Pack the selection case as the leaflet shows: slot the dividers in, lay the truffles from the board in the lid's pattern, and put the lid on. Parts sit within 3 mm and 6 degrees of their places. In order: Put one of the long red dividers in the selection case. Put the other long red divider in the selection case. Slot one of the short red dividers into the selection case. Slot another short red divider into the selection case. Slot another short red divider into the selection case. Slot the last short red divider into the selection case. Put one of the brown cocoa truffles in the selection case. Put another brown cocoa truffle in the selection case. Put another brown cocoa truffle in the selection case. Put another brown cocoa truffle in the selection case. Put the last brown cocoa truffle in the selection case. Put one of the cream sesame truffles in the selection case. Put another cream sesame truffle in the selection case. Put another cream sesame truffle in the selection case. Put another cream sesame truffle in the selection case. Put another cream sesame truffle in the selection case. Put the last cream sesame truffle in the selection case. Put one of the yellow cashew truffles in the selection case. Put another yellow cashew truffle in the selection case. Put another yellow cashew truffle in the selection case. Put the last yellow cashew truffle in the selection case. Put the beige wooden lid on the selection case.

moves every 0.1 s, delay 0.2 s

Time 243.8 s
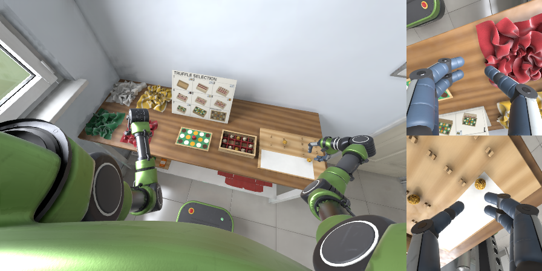C561 R662702330500600500558500418031t500475645i512524646m488523647e603635263 L417689359500600500419500559032t500525645i512476646m488476647e449653266

hold
hold
hold
hold
R499507500
R499516500
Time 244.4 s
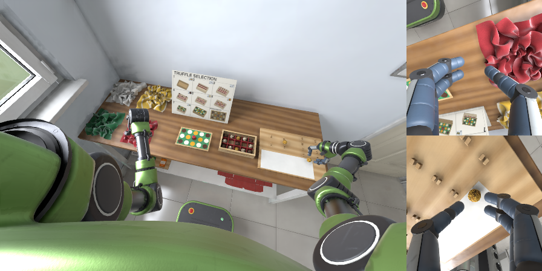C561 R665708329500600500557500418031t500475645i512524646m488523647e607631265 L417689359500600500419500559032t500525645i512476646m488476647e449653266

R499521500
R499520500
R499514499
hold
hold
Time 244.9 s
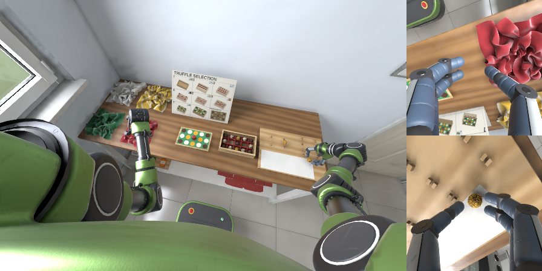C561 R665714329500600500557500418031t500475645i512524646m488523647e610628267 L417689359500600500419500559032t500525645i512476646m488476647e449653266

Rt500504500i500496500m500496500
Rm500495500
Rt500504500i500496500m500495500
Rt500504500i500496500m500495500
Rt500504500i500496500m500495500
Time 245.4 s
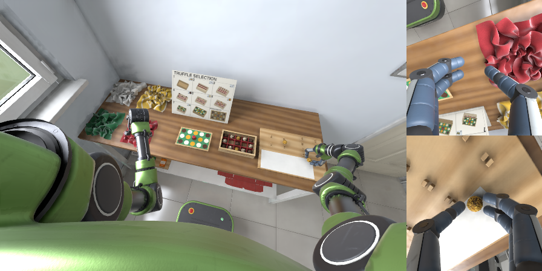C561 R665716329500600500557500418026t500478645i512521646m488520647e611627267 L417689359500600500419500559032t500525645i512476646m488476647e449653266

Rt500504500i500496500m500495500
Rt500502500i500495500m500498500
Rt500499500m500500499
Rt500502499i500499500m500498499
Rt500506498i500498499m500495498
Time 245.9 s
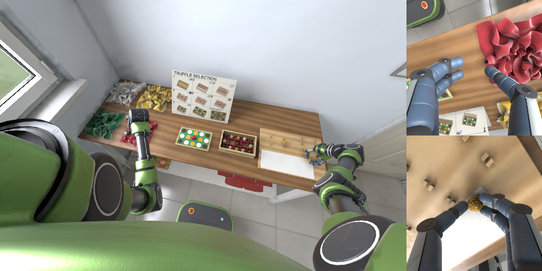C561 R665716329500600500557500418017t500482646i512516647m488516647e610627267 L417689359500600500419500559032t500525645i512476646m488476647e449653266

Rm500495499
Rt500506498i500497499m500495499
Rt500506498i500496498
Rm500495498
hold
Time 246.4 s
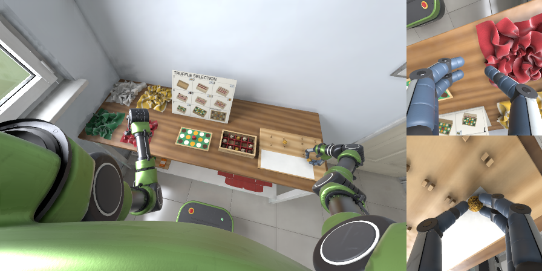C561 R665716329500600500557500418015t500483645i512516647m488515647e610627267 L417689359500600500419500559032t500525645i512476646m488476647e449653266

hold
R499490499
R498480500
R493466501500499500500
R484458503500498500500
